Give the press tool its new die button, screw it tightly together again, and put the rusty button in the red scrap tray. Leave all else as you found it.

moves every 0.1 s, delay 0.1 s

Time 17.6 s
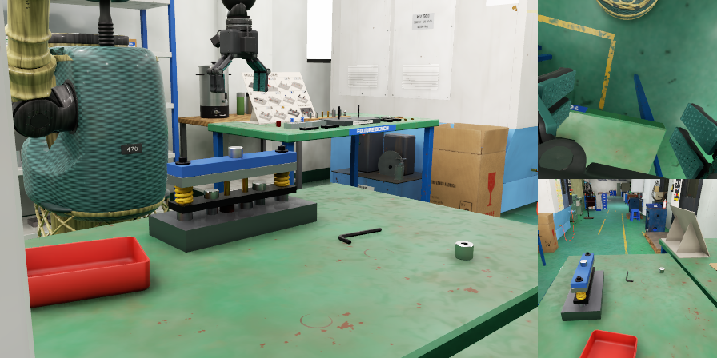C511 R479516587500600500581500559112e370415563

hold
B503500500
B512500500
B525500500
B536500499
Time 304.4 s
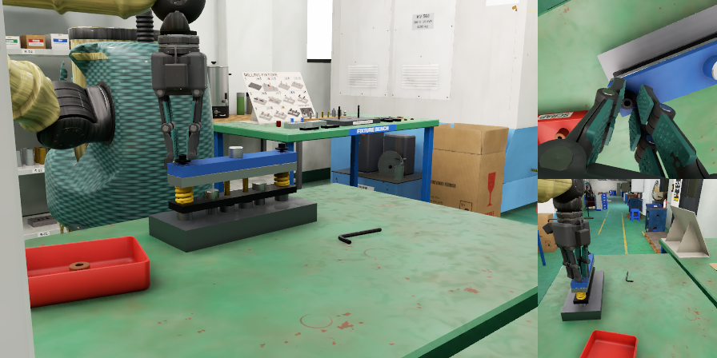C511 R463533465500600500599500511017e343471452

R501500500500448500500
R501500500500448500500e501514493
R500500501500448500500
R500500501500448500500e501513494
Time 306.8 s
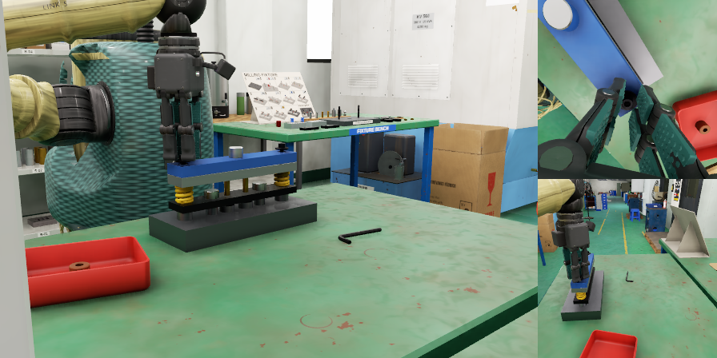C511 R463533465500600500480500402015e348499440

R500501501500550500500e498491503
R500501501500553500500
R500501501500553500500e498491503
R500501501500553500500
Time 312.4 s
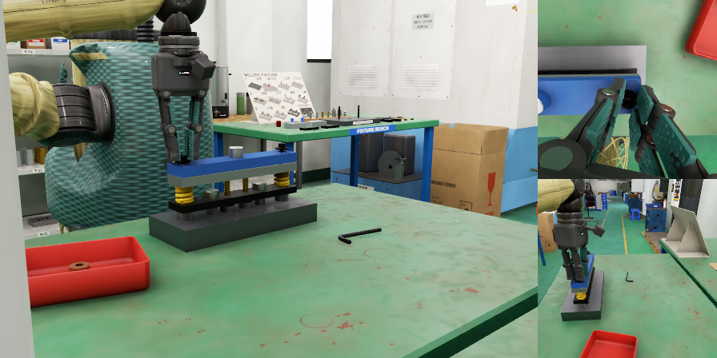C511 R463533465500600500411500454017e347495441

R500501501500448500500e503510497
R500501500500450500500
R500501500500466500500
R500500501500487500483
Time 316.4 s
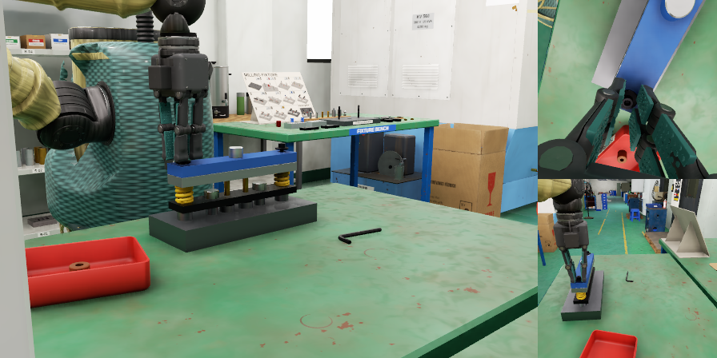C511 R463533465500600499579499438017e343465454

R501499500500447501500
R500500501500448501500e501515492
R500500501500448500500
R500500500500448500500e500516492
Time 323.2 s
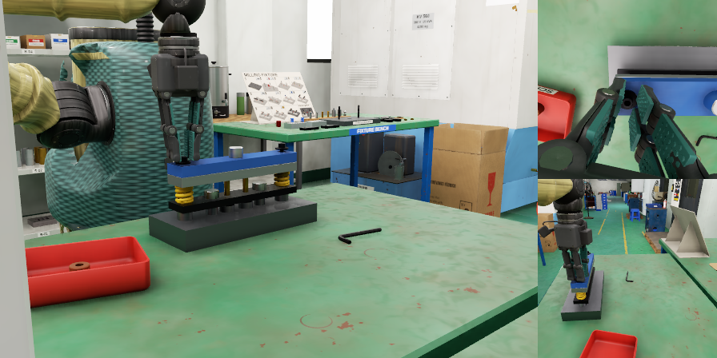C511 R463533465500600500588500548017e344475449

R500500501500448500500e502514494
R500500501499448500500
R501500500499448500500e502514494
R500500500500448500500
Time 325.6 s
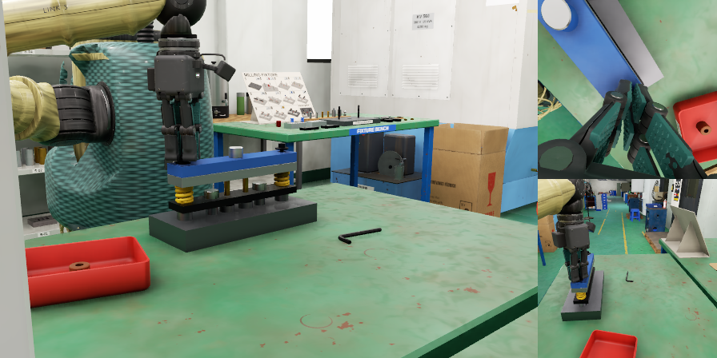C511 R463534465500600500479500402004e348501440

hold
R501501501500521500500
R501501501500543500500e498492502
R501501501500552500500
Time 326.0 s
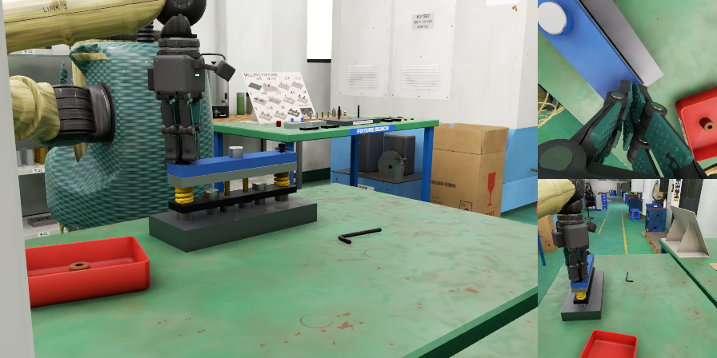C511 R463534465500600500466500406003e348499440

R500500501500552500500e498491503
R500500501500552500500
R500500501500553500500e498491503
R500500501500553500500
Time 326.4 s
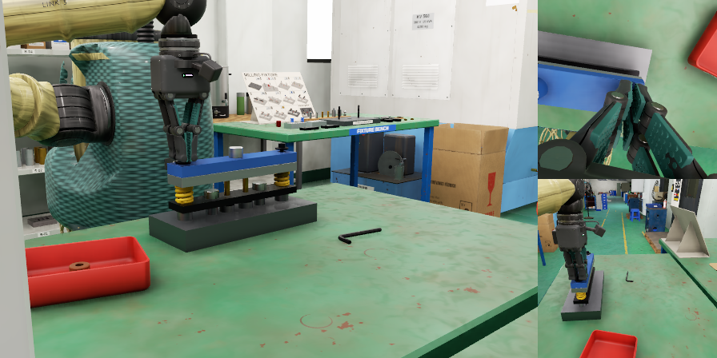C511 R463534465500600500410500456003e347495441

R501500501500552500500e498493502
R501500501500552500500
R501500501500552500500
R500500501500552500500e498490504
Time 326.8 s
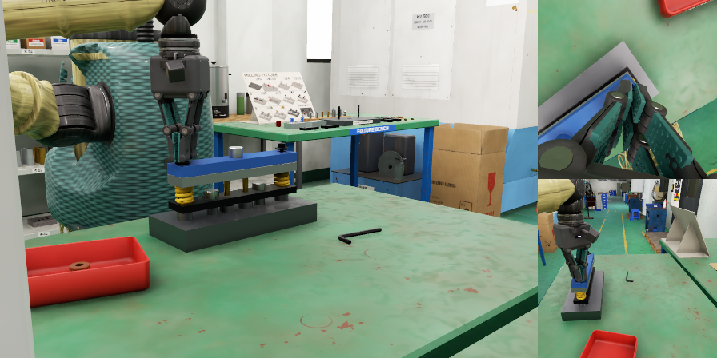C511 R463534465500600500405500532003e346491442

R500500501500552500500
R500500501500552500500e498492503
R500500501500552500500
R501500501500552500500e498489504
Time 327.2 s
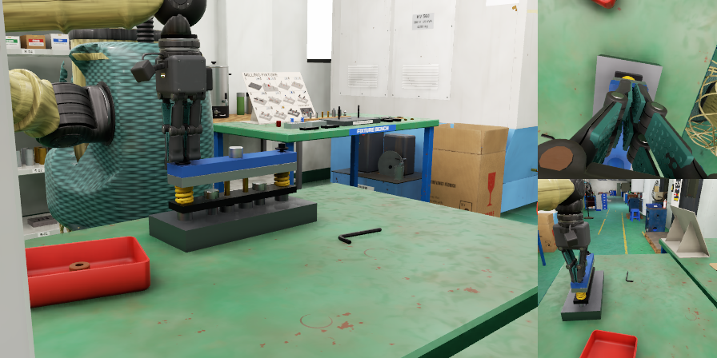C511 R463534465500600500455500589003e345487444

R500500501500552500500
R500500501500552500500e498489505
R500500501500552500500
R500500501500552500500e499489505
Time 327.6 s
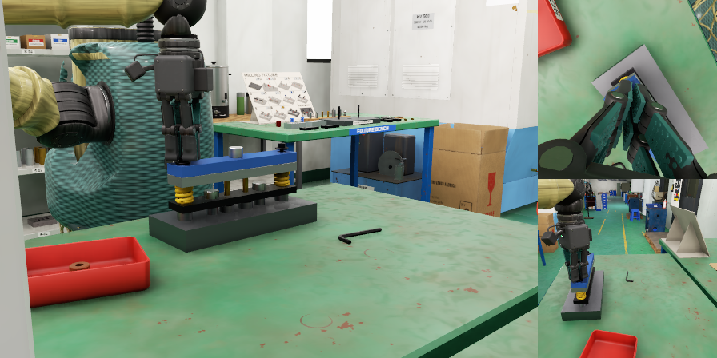C511 R463534465500600500531500595003e344481446

R500500501500552500500
R500500501500552500500e499489505
R500500501500552500500
R500500501500552500500e499487506
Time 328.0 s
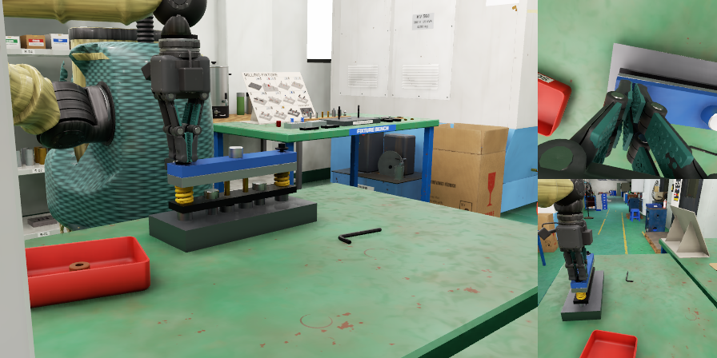C511 R463534465500600500589500546003e344476449

R500500501500553500500
R500500500500552500500e499487507
R500500500500542500500
R500500500500529500500
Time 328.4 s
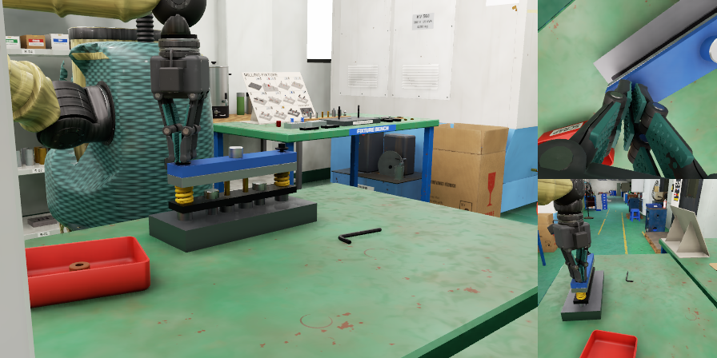C511 R463534465500600500596500472005e344470452

R500500500500492500500e500503498
hold
hold
hold
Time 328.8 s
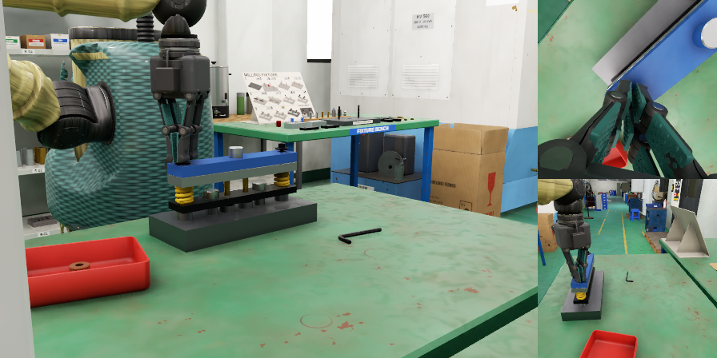C511 R463534465500600500594500466004e344470452

hold
R500500500500504500500
R500500500500508500500
R500500500499510500500
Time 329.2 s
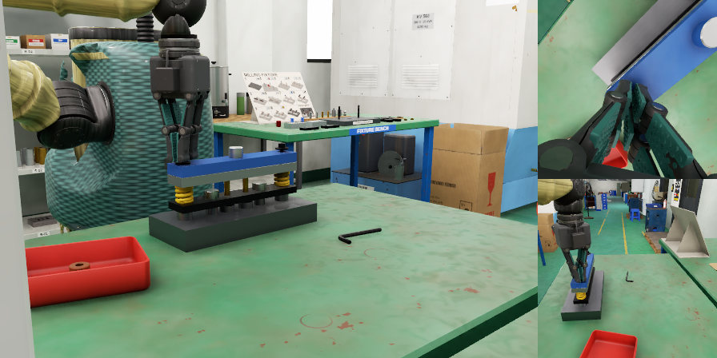C511 R463534465500600500593500464004e344469452

R500500500499511500500
R500500500500511500500
R500500500500510500500
R500500500500507500500
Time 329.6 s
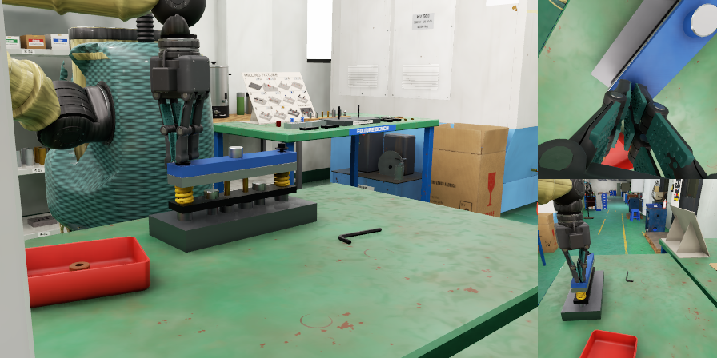C511 R463534465500600500588500452005e343468453

hold
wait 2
R501500500500502500500
R501500500500501500511
hold
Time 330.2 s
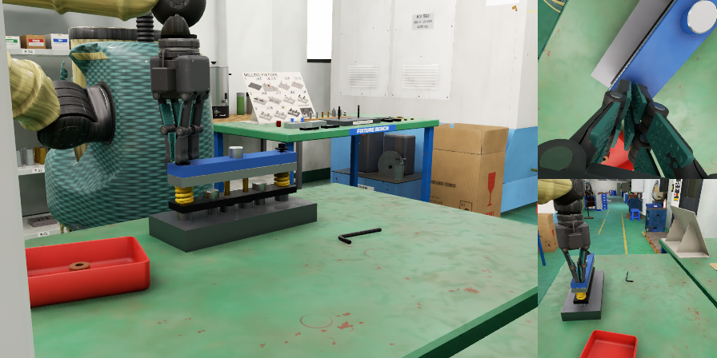C511 R463534465500600500586500449005e344467453

R501500500500501500500
Re500502499
R500497500
R500489500
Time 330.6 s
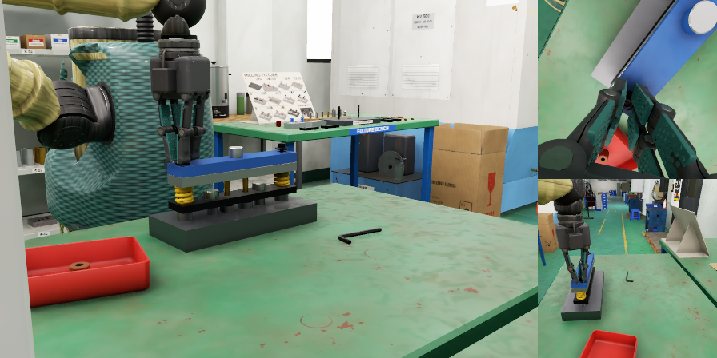C511 R463534465500600500587500450014e344468453

R501479501499498500527
R505470504499484500500e504494502
R510464508499468499500e508496499
R512482511500457500500e513503495
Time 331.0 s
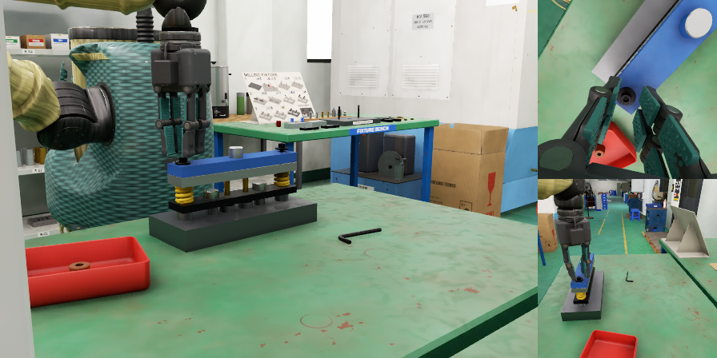C511 R464528465500600500591500459041e344466454

R513495509500452501500e515507492
R512500509500451501500e516510491
R513499511500451500500e516509491
R513500512500450500500e516510491
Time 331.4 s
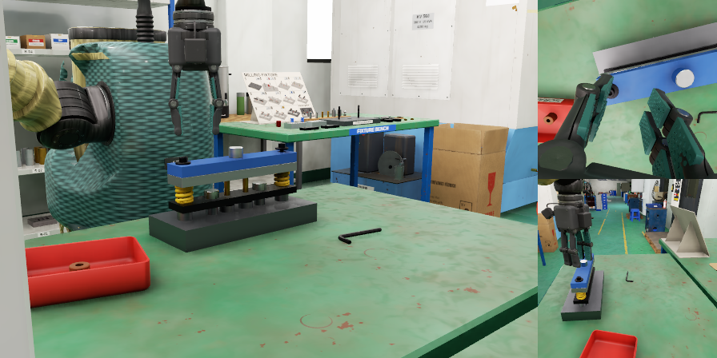C511 R469523469500600500597500526044e350469451

R513500511500450500500e517510492
R513500510500451501500e518510492
R513499510500451501500e518510492
R513500511500451500500e517511492
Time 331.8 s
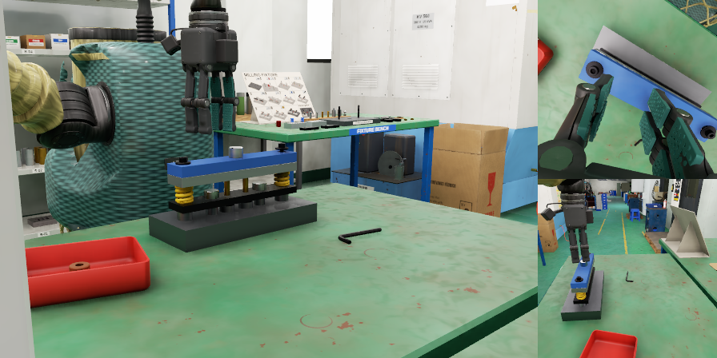C511 R474523474500600499553501585044e358473447

R512501511501451500500e516512492
R512500510501451500500e518511493
R513499510500451500500e519510494
R513500511500451500500e519511494
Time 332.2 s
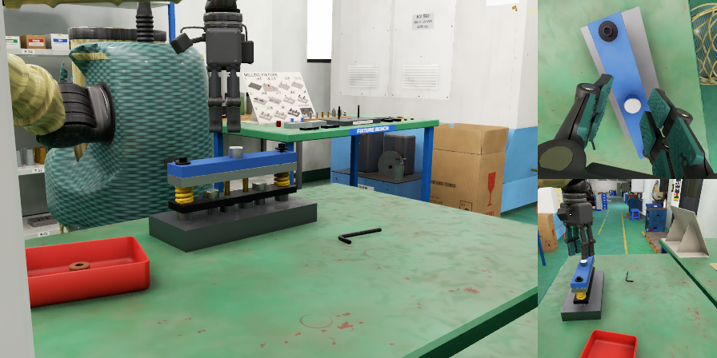C511 R480523478500600500483500598044e365477444

R513500511500450500500e520512494
R513500510500450500500e520512494
R513500510500451500500e520512495
R512500511500451500500e520513495
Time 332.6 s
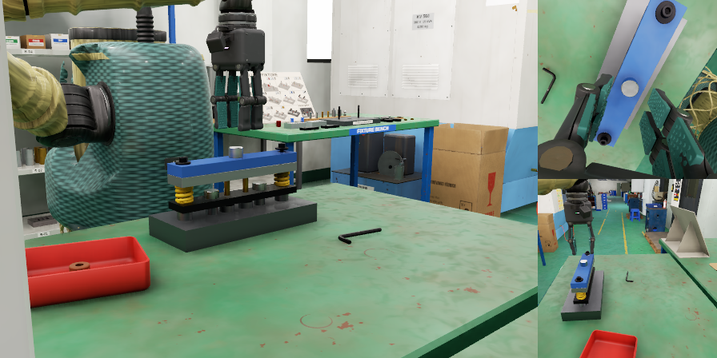C511 R485523483500600500420500561044e374482441

R512500511500451500500e520514495
R513500510500451500500e521512496
R513500510500451500500e521512497
R513499511500450500500e521513497
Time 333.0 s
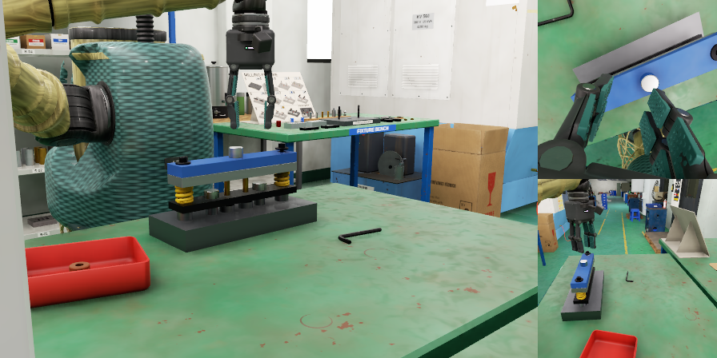C511 R490523487500600500400500492044e383488439

R512500511500451500500e522514498
R513500510500451500500e522512499
R513500510500451500500e522513499
R512500511500450500500e522514499
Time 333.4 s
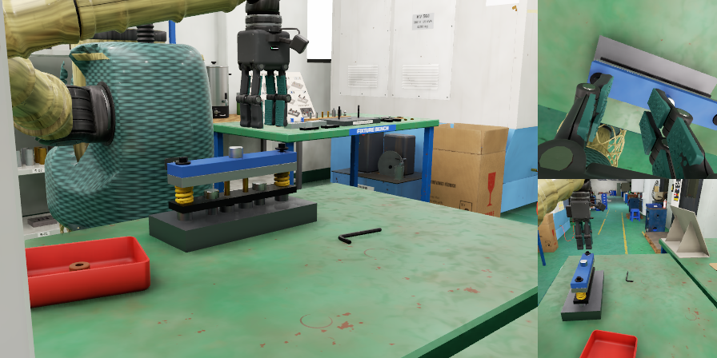C511 R496523491500600500432500427044e392493438

R512500511500451500500
R512500510500453500500e511488505
R511500509500457501500e506475508
R508498507500467500500e505485505
